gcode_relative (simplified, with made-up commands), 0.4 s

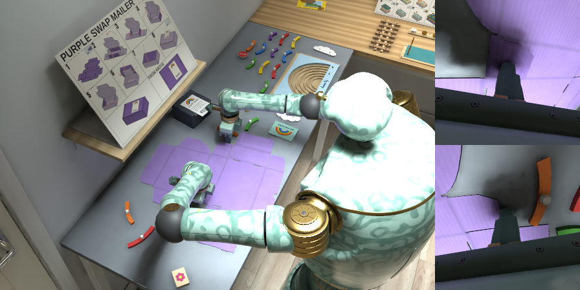R 594 -154 12, 2 0 -100, 40 -92 0, 0. L 496 106 20, 16 -31 -94, 32 -88 34, 0. Base. Camera -126 763 1272, 43 -51 -74, -77 -64 -1

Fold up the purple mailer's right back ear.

T1 G91 G1 X-3.3 Y0.6 Z10.7 A7.4 B-11.6 C-4.1 S0.1
